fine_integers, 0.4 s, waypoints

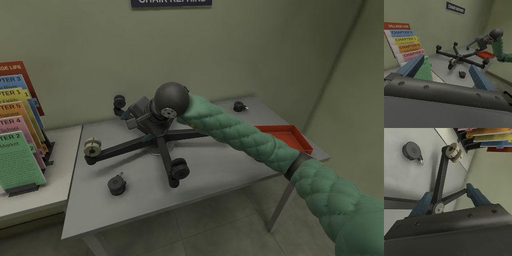R 655 63 227, 47 56 -68, 38 57 73, 86. L 457 488 334, 78 -62 -7, -63 -77 -12, 110. Base. Head -12 37. Camera 142 -14 597, 78 -17 -61, -21 -98 0
65460,6349,22721,8072,25032,10562,8600,45684,48839,33377,18973,-7997,18454,11000,0,0,0,-2085,6466

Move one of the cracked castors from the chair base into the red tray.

64729,13136,21025,3950,24554,6251,8600,45681,48847,33369,18969,-8014,18466,11000,-6,26,3,-2082,6465
